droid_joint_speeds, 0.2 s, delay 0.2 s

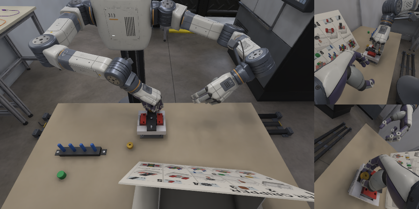R joints 86 7 -87 75 100 -57 -25, 538 142 94, 0 0 -100, 4 100 0, 17, tips 15 30 124, 24 63 125, 6 62 125, -10 41 62, -21 40 55. L joints 70 64 -59 76 125 -85 -22, 530 333 168, -41 -41 -82, -71 71 0, 47, tips 15 -16 124, 23 -78 125, 6 -78 125, -10 -40 66, -21 -39 60. Torso joints 627. Camera 980 152 607, -67 2 -74, 2 100 1

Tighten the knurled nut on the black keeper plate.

[-0.28, -0.06, 0.36, 0.43, -1.62, -0.80, 2.34, 0.98, 0.000, 0.005, -0.005, 0.000, 0.000, 0.000, 0.001, -0.001, -0.005, -0.004, -0.001, -0.007, -0.003, 0.002, -0.008, 0.03, 0.00, -0.02, 0.00, 0.01, 0.00, 0.01, 0.51, 0.000, 0.000, 0.000, 0.000, 0.000, 0.000, 0.000, 0.000, 0.000, 0.000, 0.000, 0.000, 0.000, 0.000, 0.000, -0.006]
